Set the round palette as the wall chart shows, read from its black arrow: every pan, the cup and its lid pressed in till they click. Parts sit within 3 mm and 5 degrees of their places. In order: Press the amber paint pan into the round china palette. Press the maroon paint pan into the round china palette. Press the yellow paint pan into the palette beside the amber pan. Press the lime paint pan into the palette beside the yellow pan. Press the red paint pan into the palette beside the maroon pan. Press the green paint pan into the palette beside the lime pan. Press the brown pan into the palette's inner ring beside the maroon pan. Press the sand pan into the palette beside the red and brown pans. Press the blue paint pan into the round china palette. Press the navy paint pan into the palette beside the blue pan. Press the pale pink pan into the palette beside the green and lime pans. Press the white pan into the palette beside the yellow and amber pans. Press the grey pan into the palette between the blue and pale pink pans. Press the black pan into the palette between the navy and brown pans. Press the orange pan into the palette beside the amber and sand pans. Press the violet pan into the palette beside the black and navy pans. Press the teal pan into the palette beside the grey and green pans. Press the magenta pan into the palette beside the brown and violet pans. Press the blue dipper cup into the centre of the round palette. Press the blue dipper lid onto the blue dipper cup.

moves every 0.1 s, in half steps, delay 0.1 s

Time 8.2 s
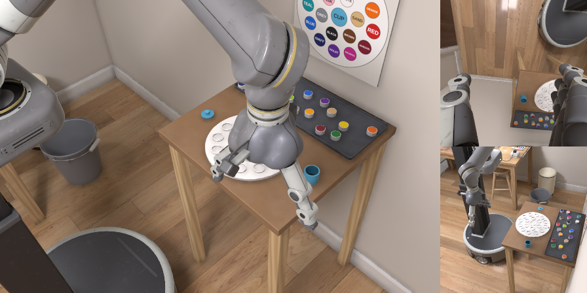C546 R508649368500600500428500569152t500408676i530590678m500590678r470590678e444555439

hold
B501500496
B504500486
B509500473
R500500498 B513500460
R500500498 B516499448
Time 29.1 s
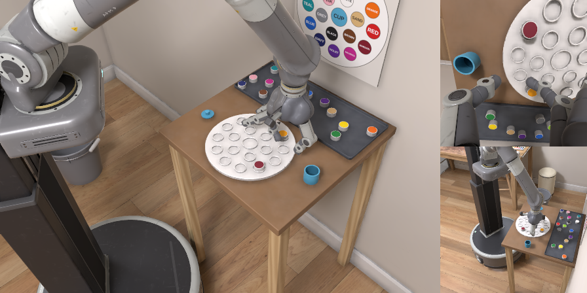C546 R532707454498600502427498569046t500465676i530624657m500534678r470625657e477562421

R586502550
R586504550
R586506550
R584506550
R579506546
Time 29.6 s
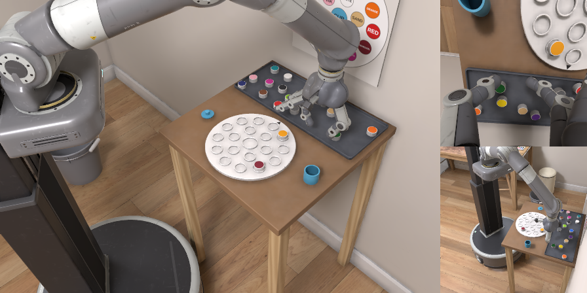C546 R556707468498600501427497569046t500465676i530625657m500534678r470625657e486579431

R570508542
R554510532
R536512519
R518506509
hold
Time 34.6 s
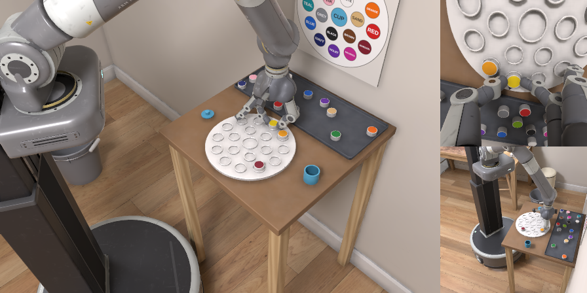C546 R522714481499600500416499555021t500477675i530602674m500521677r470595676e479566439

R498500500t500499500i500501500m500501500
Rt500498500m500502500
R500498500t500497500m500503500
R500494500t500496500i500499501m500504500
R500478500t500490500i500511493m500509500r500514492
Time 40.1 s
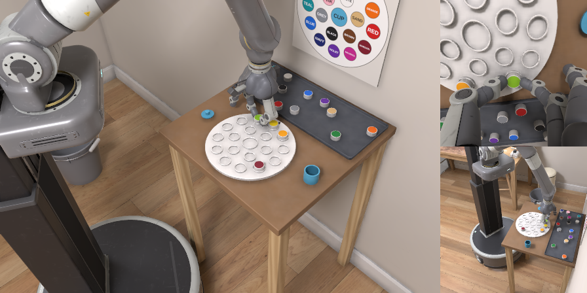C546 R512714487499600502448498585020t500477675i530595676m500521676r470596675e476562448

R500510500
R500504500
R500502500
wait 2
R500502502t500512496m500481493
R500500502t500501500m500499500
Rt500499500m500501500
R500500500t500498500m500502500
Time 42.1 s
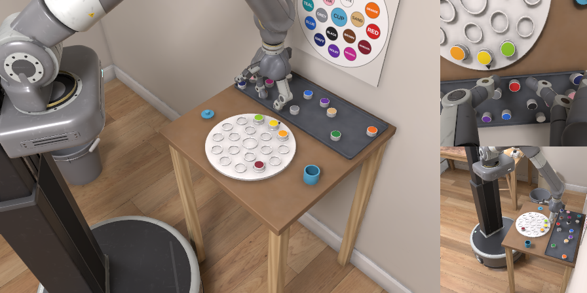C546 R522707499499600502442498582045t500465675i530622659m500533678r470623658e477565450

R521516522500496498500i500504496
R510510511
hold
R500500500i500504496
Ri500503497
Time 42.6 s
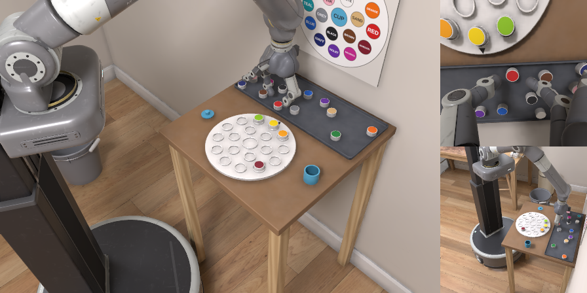C546 R528710505499600502440498580045t500465675i530622660m500533678r470624657e479571454

R500504500t500503501m500495500
R500520500t500511501m500488500
R500534500m500488500
R500528500t500512500m500487500
R500512498t500506500m500494500
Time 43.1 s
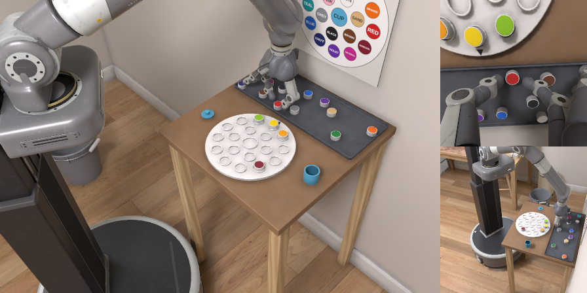C546 R528714505499600502440498580030t500471676i530621660m500524678r470624657e481574455

Rt500502499m500497499
Rt500504498i500502498m500492497r500497502
Rt500508497i500498502m500487495r500493506
Rt500509497i500494505m500486495r500492506
Rt500509497i500492506m500485495r500492506
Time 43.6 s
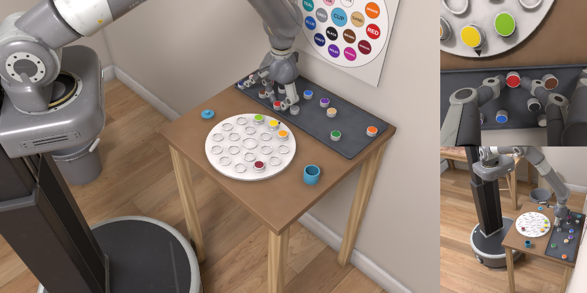C546 R528716504499600502440498580023t500475676i530620661m500521678r470622659e481574455

R500498500i500492506r500492506
R500480500t500509497i500493505r500492505
R499462498i500494504m500486495r500492505
R497464479i500495503r500492505
R495478455500498502500r500492505
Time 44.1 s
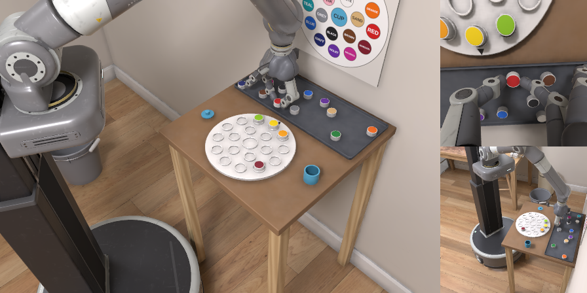C546 R528712504499600502440498580022t500475676i530610669m500521678r470609668e480571454

R493488430500496502500i500496502r500493504
R490490415500496500500i500496502r500492504
R488490408500496500500i500495503r500493504
R488492408i500495502r500494503
R490496409500498502500
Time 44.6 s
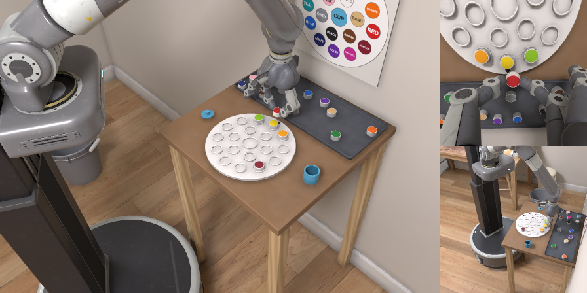C546 R525707485499600502438498578022t500475676i530603673m500521678r470599674e478563441

R490498409498496501500
R490498407498496500500i500496502
R490500409500496500500
R490502415
R492504426500498502500
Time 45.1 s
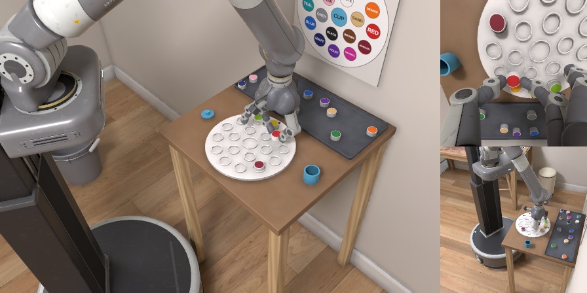C546 R522707460499600501435498576022t500475676i530597675m500521678r470595676e474558426

R491508444
R495508464498498500500
R496506483
R500502494
R500500498500500500500
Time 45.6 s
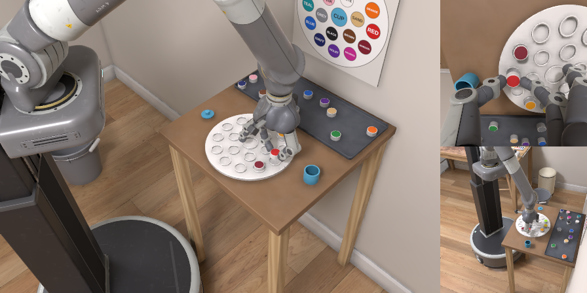C546 R521708447499600501434498575022t500475676i530595676m500521678r470595676e473557419

R500500500
R500502502t500512496i500501499m500482493r500501500
R500512502t500519493i500503498m500471487r500503499
R502524500t500524490i500502499m500463481r500502499
R500524498t500524490i500501500r500499500
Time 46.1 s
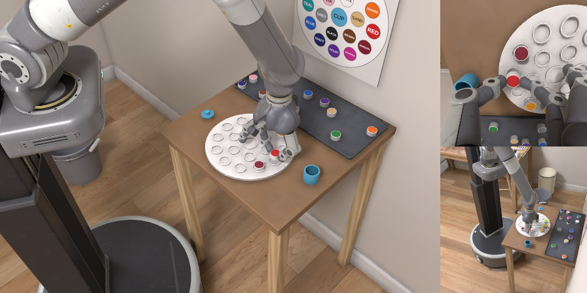C546 R521709447499600501434498575022t500476676i530596676m500521678r470596676e474558419

R500518500t500524490i500498501
R500518500m500463481
R500524500r500499501
R500520500
R500516498
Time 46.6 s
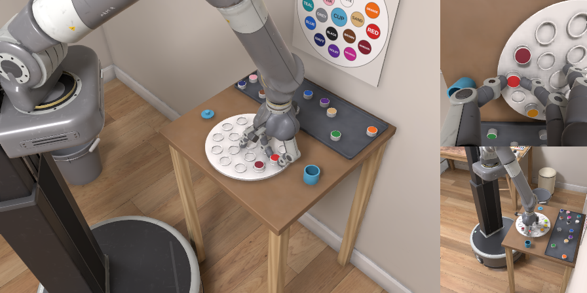C546 R521714447499600501433499575020t500477675i530595676m500520677r470595676e476561419

R500508498
R500502500
R500500500
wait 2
R500498500t500512496m500480493
Rt500501500m500499500
R500498500t500499500m500501500
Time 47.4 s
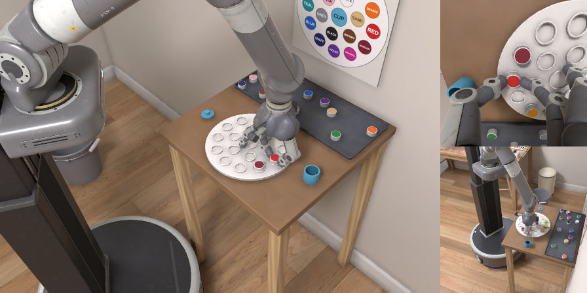C546 R521714447499600501433498575021t500476675i530595676m500521678r470595676e476561419

Rt500497500m500502500
R500498500t500497499m500503499
R500492500t500492500i500508496m500508500r500509496
R500476500t500490500i500518490m500511500r500517491
R504464501t500492500i500520488m500508500r500519489
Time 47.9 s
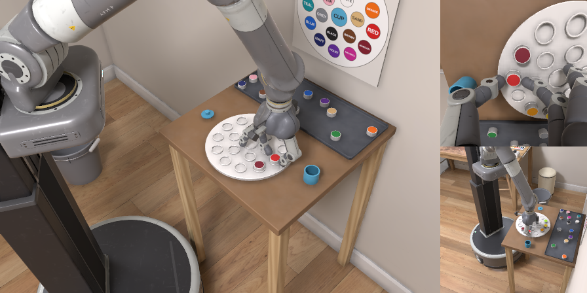C546 R521712447499600501434498575033t500471676i530598675m500527678r470599675e475560419

R520470509i500518488r500515490
R540484520i500514490m500501500r500512491
R564494532i500510492r500511491
R581498541
R585500546
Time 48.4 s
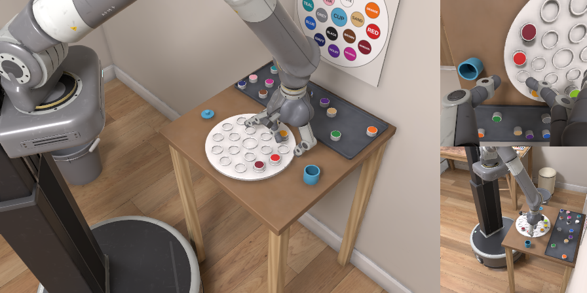C546 R532706452499600501434498575046t500464675i530623659m500533678r470621660e476560420

R586502544
R586504544i500501499r500501499
R584506542r500501499
R579508538
R570510534
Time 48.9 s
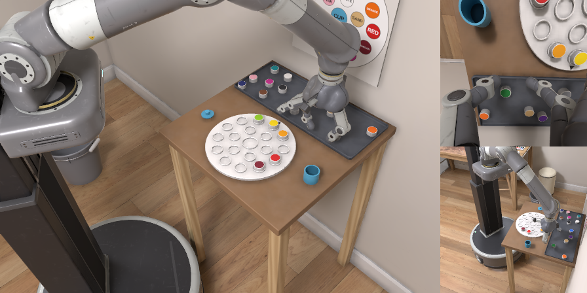C546 R555707464498600501434498575046t500464675i530624657m500533678r470624657e485576428

R551512525
R535512517
R518508509
hold
hold
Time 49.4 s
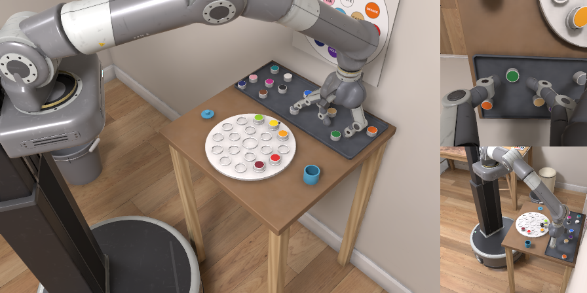C546 R566710469498600501434498575046t500464675i530625657m500533678r470625657e489589435

hold
R500518500502500500500t500508500m500492500
R500536500t500511500m500488500
R500530500t500511500m500488500
R500512500t500511500m500489500
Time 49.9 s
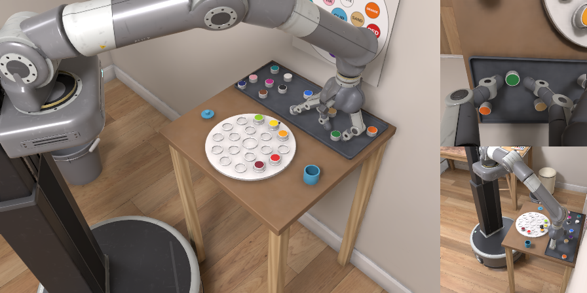C546 R565715469498600502434497575031t500471676i530625657m500526678r470625657e490592435

Rt500504500m500495500
Rt500501500i500499501m500497499
Rt500503498i500495504m500492496r500495504
Rt500507497i500493506m500487494r500493506
Ri500492506m500487495r500493506
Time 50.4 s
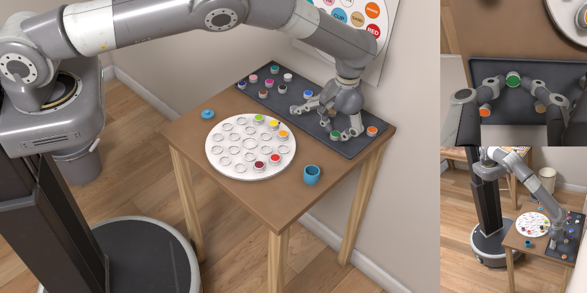C546 R565715469498600502434498575024t500474676i530622659m500521678r470623659e490593435

R502496500t500509497i500492506r500492506
R500478500i500492506r500492506
R496462501500498498500i500492505r500492506
R478464507500496498500i500492505r500492505
R456480512500494500500i500492505r500492505
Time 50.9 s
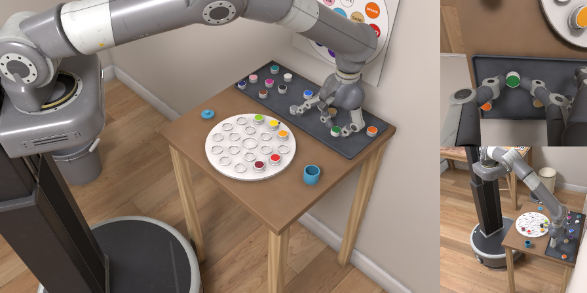C546 R565710469499600502433498574023t500475675i530610668m500521677r470611668e489589435

R436490519500492502500i500492505r500492505
R418490523500492502500i500492504r500492505
R409490525500492502500i500492504r500492504
R409492525500490500500i500492504r500495502
R411496525500490500500
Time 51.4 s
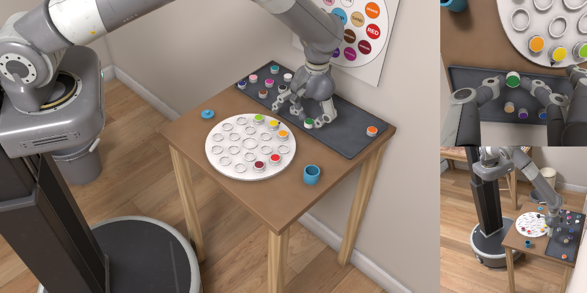C546 R544707475499600502427498569023t500475675i530599674m500521677r470599675e484574434

R411496525500490502500r500497501
R409496525500490502500
R411498525501490502500
R411500525501492502500
R411500525500492502500
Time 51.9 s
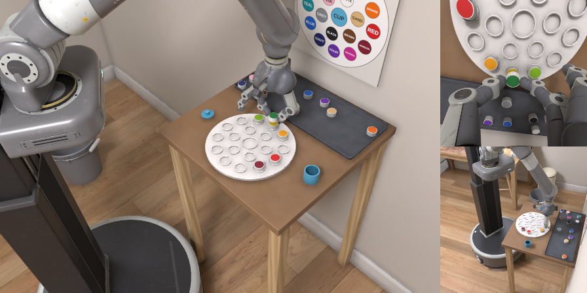C546 R520707482499600502421498562023t500475675i530594676m500521677r470596676e477561438

R418502523500490502500
R427504519500492502500
R447508514500494500500
R464508512500494500500
R482506506500496502500
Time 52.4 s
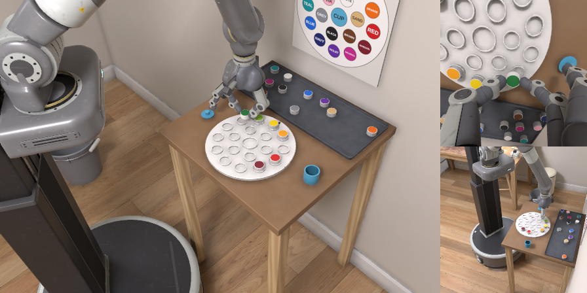C546 R501708487499600501417499556023t500475675i530594676m500521677r470595676e471554445

R494502500
hold
hold
R500512502t500511496i500502499m500485495r500501500
R499524504t500519493i500504498m500474489r500503499
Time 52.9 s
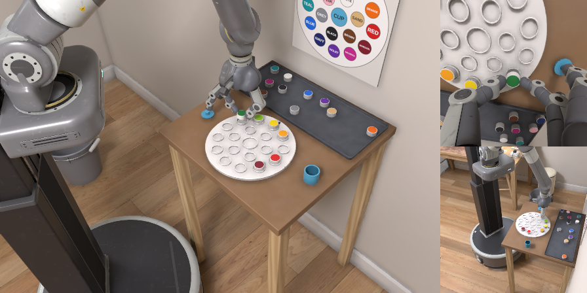C546 R499709488498600501416498555023t500475675i530594676m500521677r470595676e471554445

R500524502t500524490i500503499m500466484r500502499
R500518500i500501500m500465483r500499500
R500520500i500498501
R498524500r500498501
R498518500
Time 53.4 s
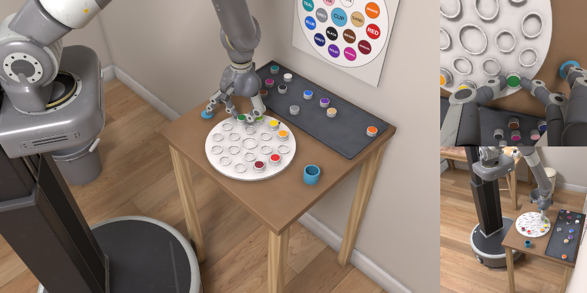C546 R499714488498600501416498555021t500476675i530596676m500520677r470596676e473558448

hold
R496508499
R496500499
hold
hold
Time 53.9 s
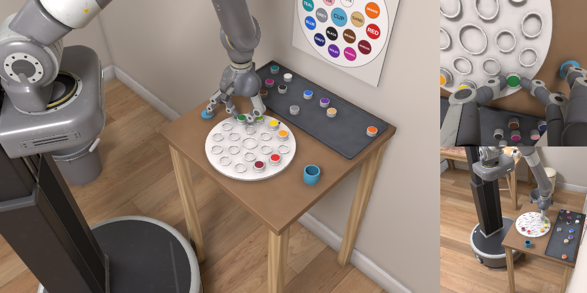C546 R499714488499600501416498555021t500476675i530595676m500520677r470595676e473558448

R498498500t500517494m500473489
Rt500506498m500490497
R498498500t500499500m500501500
Rt500498500m500502500
R499496498t500497500m500503500
R499492498t500497500m500504500
R498478500t500490500i500514492m500510500r500514492
R501466504t500492500i500517491r500520489
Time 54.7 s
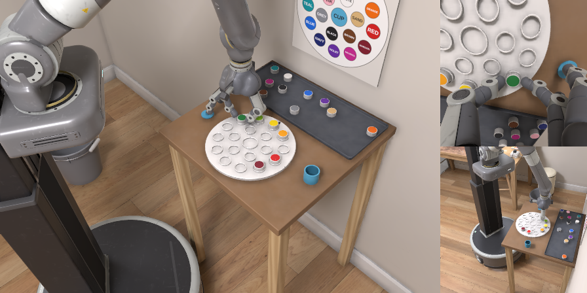C546 R499712488498600501416498555030t500472675i530595676m500525678r470595676e473557447

R512468519i500517490r500523486
R522482536i500515490r500517488
R533492558i500513490r500510491
R540498570i500511492r500506494
R543502577r500504497
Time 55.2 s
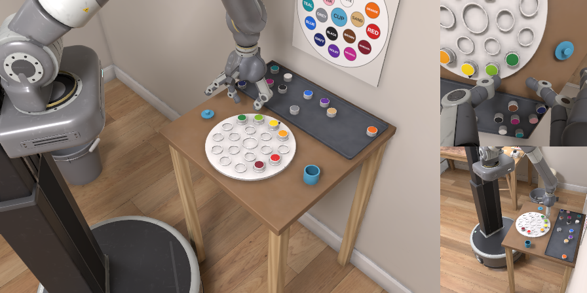C546 R504706498498600501416498555045t500465675i530620661m500533678r470621660e472556448

R543504577i500503497r500503498
R540506570
R536510563
R528514546
R519514532
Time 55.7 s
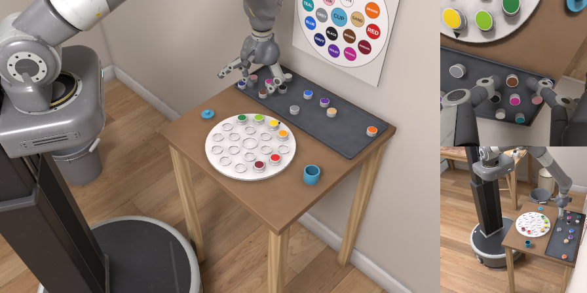C546 R515708517498600501416498555045t500465675i530624657m500533678r470623658e476568459

R509508515r500502498
hold
R500500498
hold
R500500500
hold
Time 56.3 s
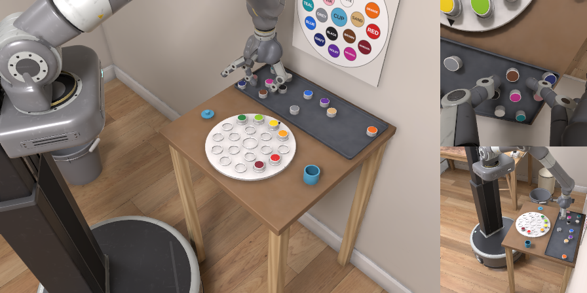C546 R517710520498600501416498555045t500465675i530624657m500533678r470623659e477571461

R500510500t500507500m500492500r500502498
R500530500t500511500m500489500
R500534500m500489500
R500520500t500511500m500489500
Rt500500501m500498499
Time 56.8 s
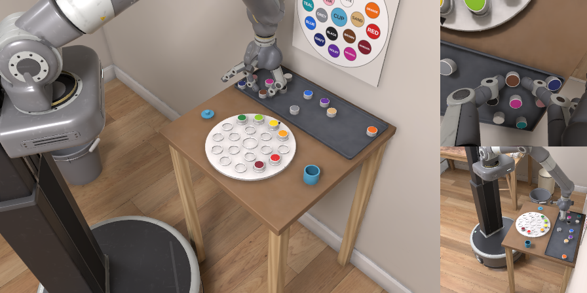C546 R517715520498600501416498555026t500474675i530624657m500523678r470622659e479575462

R500500500t500502499i500497503m500494498r500501499
Rt500505498i500495505m500489496r500497503
Rt500507497i500493506m500488496r500493506
Rt500508497i500492506m500488496r500491507
Ri500492506r500491507
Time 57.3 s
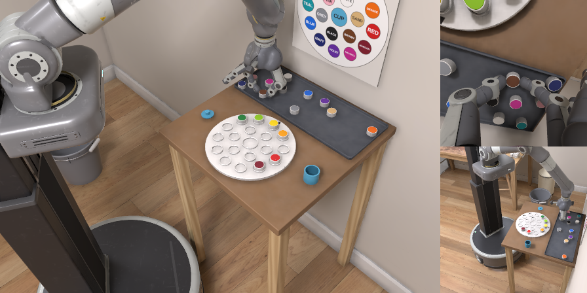C546 R517715520498600501416498555023t500475675i530619662m500521677r470618663e479575463

R500488500t500508498i500492506r500493505
R500468500i500492505r500495503
R497462489i500492505r500497502
R492474467500498500500i500492505r500496502
R490484442i500492505r500495503
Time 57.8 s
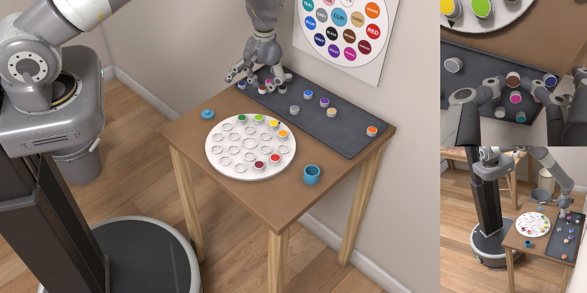C546 R516710518499600501416498555023t500475675i530607670m500521677r470609670e477571461

R487490420500498500500i500492505
R483492409500496500500i500493503r500495503
R482494407
R482494407500498502500
R482496407500496502500i500497501
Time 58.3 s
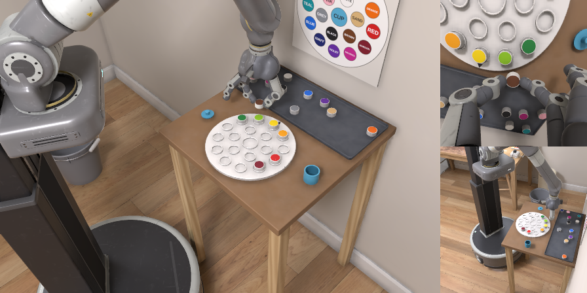C546 R512707495499600501415498552023t500475675i530597675m500521677r470602674e475561448

R482498407
R482498407500498500500
R482500407500498500500
R484500407500496502500
R483502411
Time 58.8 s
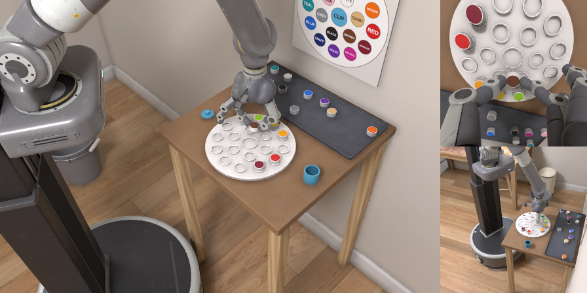C546 R507707470499600502413498550023t500475675i530595676m500521677r470601674e472554433

R485504420498498500500
R487506435498498500500
R491508454500498502500
R495508472500498502500
hold
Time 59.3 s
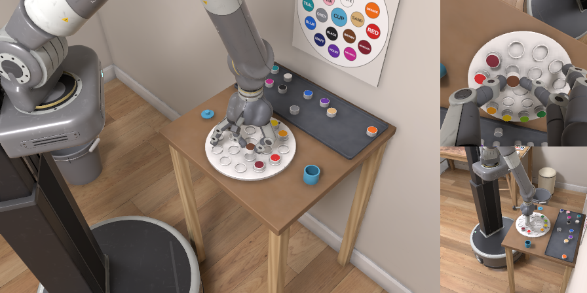C546 R504708452498600501412498548023t500475675i530595676m500521677r470601674e469552421

hold
hold
hold
R500512500t500514495i500503499m500480492r500501499
R500524502t500522491i500504499m500468485
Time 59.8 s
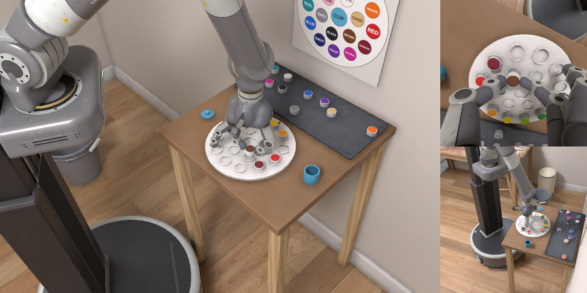C546 R504709451498600501412498547023t500475675i530595676m500521677r470601674e469552421

R500524502t500523490i500502499m500466484r500500499
R500518500500500498500t500524490i500499500m500466484r500498501
R498520500i500497501r500496502
R500526502t500522491m500465484r500495502
R500520502m500465483
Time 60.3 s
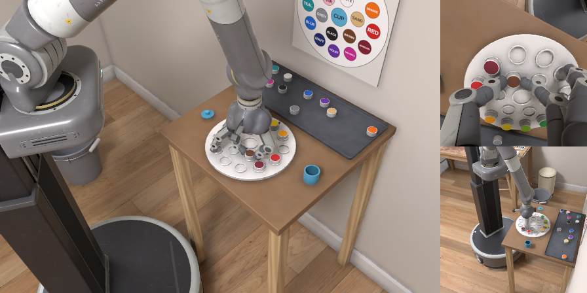C546 R504714451499600501412498547021t500477674i530596675m500521677r470599675e472555423

hold
R500510502r500498501
R500502502
R500502502
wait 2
R500500502t500511496m500481493
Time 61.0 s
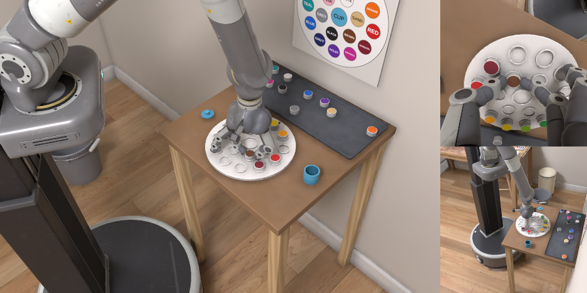C546 R504714451499600501412498547021t500476675i530595676m500521677r470594676e472555423

R500498502t500500499m500499500
Rt500499500m500501500
Rt500498500m500503500
Rt500497500m500503500
R500494500t500492500i500508496m500509500r500509496
R500478500t500489500i500516491m500509500r500517491
R502464500t500492501i500517491r500517491
R519470513t500496501i500516490r500516489
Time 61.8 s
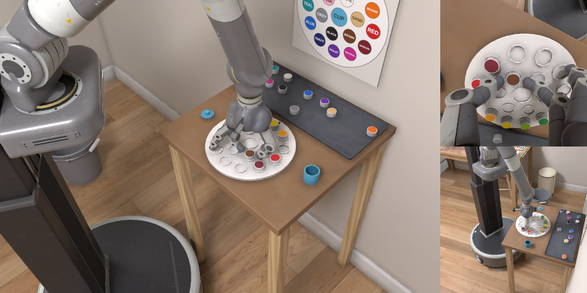C546 R504711452499600501412498547037t500469675i530601673m500529678r470602673e471554422

R541484527500502500500i500514490r500513490
R566494543i500511491m500501500r500511491
R580496553500504502500i500508493r500509493
R584496558i500505496
R586498559500504500500
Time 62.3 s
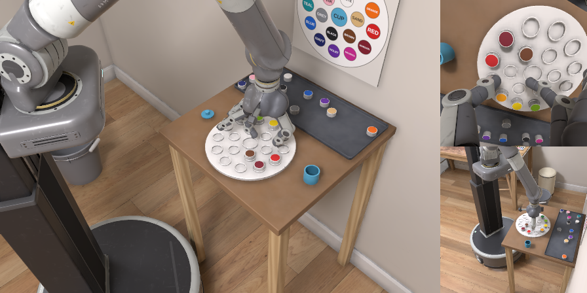C546 R517707460498600501413498549045t500464676i530622659m500533678r470622659e473557423

R587500557
R584502558500502498500
R584502558500504498500
R587504557
R587504557500502498500
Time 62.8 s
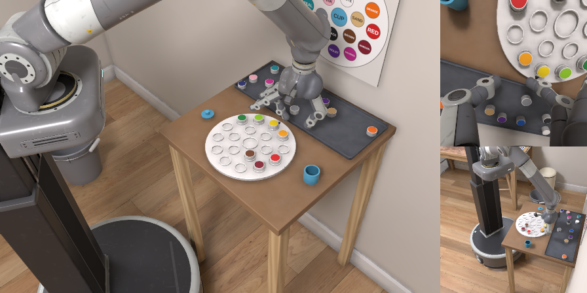C546 R540707476497600501414497552045t500464676i530625657m500533678r470625657e482571432

R585506556500504498500
R578508552
R569508546499502496500
R553510534499502496500
R535510523500502498500
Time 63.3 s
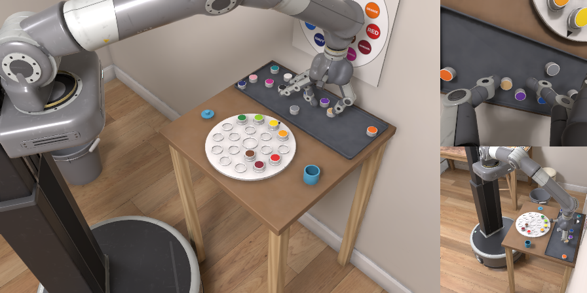C546 R562708491497600501416497554045t500464676i530625657m500533678r470625657e489592446

R518508511
hold
hold
hold
R500520498t500504500m500497500
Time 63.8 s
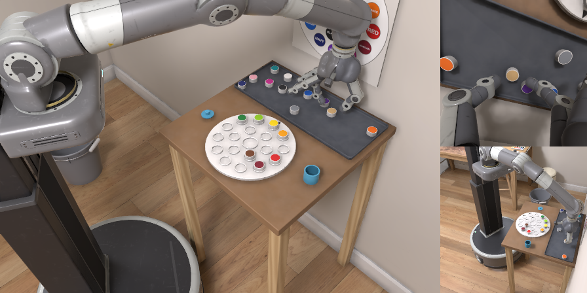C546 R567710494498600501416498555045t500464676i530625657m500533678r470625657e489599451

R500536498t500512500m500489500
R500530500t500512500
R502510500t500512500m500489500
R500502500t500501500m500499500
Rt500503499i500498501m500495499r500499501
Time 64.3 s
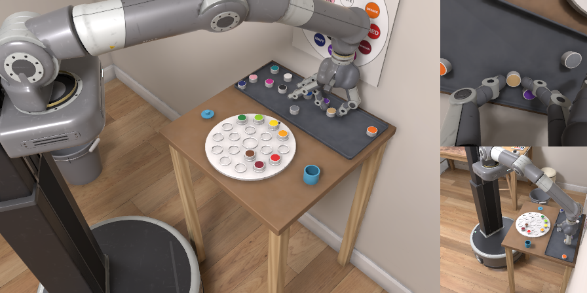C546 R567715494498600501416498554025t500475676i530625657m500523678r470625657e490603451

Rt500506497i500494505m500490496r500495505
Rt500508497i500492507m500487496r500491508
Ri500492506r500491507
R500496500t500508498i500492506m500488496r500492506
R500478500i500492506m500488496r500492506
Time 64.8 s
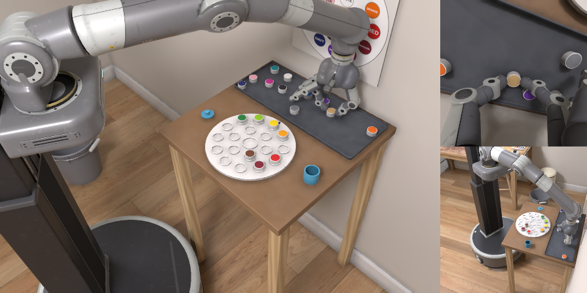C546 R567716494498600501416498555023t500476675i530618663m500522677r470617663e490603451

R497462497i500492505r500492505
R479464485i500492505r500492505
R460478471i500492505r500494504
R442488459i500492505r500493504
R428490449e484422440
